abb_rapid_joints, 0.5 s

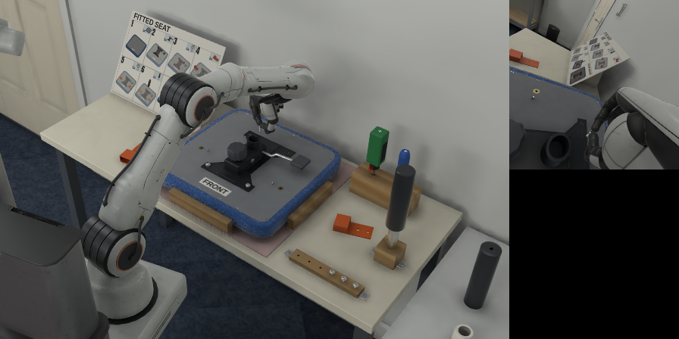R joints 18 39 74 27 68 -108, 758 -66 118, 4 6 -100, 65 76 7, 0, tips 25 54 154, 26 77 157, 9 63 91, -15 59 82, -31 58 74. Torso joints 420. Base. Camera -748 -687 1298, 71 30 -64, 40 -92 0
MoveAbsJ [17.6,39.4,74.3,27.1,67.9,-108.2], vmax, fine, tool0;
g_MoveTo 0.0;
Set_thumb [24.7,53.7,154.4];
Set_index [26.1,77.4,156.8];
Set_middle [9.0,62.7,91.1];
Set_ring [-14.6,59.2,82.1];
Set_little [-30.6,58.5,74.1];
Set_torso [419.8];
Set_base [0.0,0.0,0.0];

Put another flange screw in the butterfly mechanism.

MoveAbsJ [13.9,43.6,71.5,29.6,66.0,-109.5], vmax, fine, tool0;
Set_thumb [25.3,56.8,153.2];
Set_index [27.1,75.0,155.3];
Set_middle [9.0,62.8,91.0];
Set_ring [-14.0,59.0,82.4];
Set_little [-29.9,58.5,73.9];
Set_base [-0.1,0.0,0.0];
